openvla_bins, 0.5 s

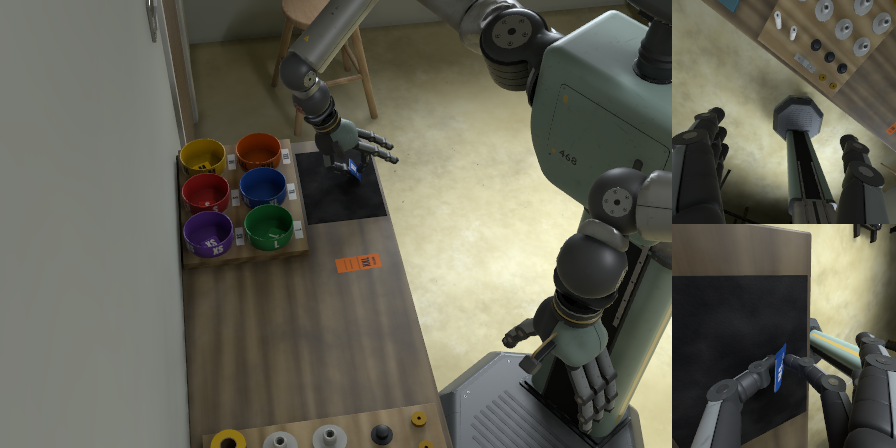R 44 -122 1900, 40 57 72, 90 -39 -20, 3, tips 0 -14 144, 23 85 142, 0 6 146, -23 86 141. L 290 201 1152, 0 67 74, -65 -57 51, 126, tips 0 76 145, 23 -74 147, 0 -74 147, -23 -74 147. Base. Camera 2172, 0 -67 -74

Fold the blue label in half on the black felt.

128 127 126 127 116 139 129 128 112 127 128 137 121 128 138 128 128 134 123 128 128 128 128 128 128 255 128 128 128 128 128 128 128 128 128 128 128 128 128 128 128
